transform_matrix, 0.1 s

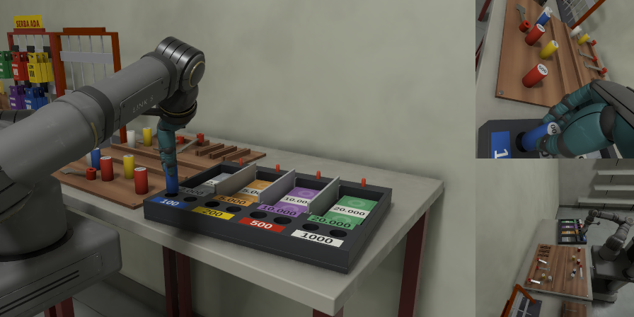R 275 -120 85, 0 -1 -100, 61 79 -1, 15, tips 12 28 106, 18 56 107, 3 57 107. Base. Camera -234 -670 324, 76 59 -29, 61 -79 -1
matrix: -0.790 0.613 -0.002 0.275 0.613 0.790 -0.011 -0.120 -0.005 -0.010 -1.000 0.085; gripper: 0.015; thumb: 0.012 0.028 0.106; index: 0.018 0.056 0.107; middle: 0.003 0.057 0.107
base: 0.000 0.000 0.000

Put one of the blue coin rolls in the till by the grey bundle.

matrix: -0.790 0.613 -0.018 0.273 0.613 0.790 -0.006 -0.119 0.010 -0.015 -1.000 0.085; gripper: 0.001; thumb: 0.012 0.041 0.102; index: 0.018 0.050 0.106; middle: 0.003 0.050 0.104
